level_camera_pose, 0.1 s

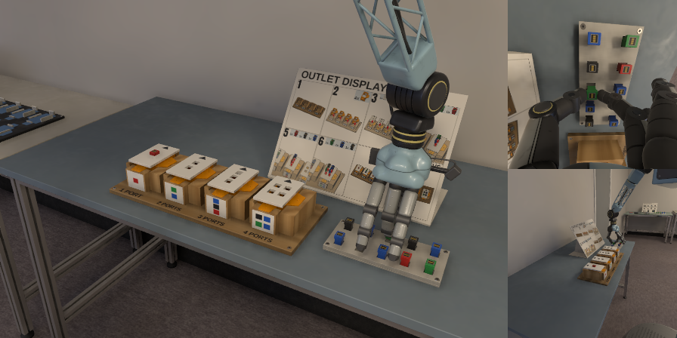R 288 524 783, -3 100 -5, -49 -6 -87, 15, tips 0 -21 175, 30 108 170, 0 17 178, -30 107 169. Camera 577, 1 46 89, 100 -1 0
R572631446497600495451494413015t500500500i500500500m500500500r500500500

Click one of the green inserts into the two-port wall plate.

R568625447498600495461494408000t500509497i500496502m500487495r500494504
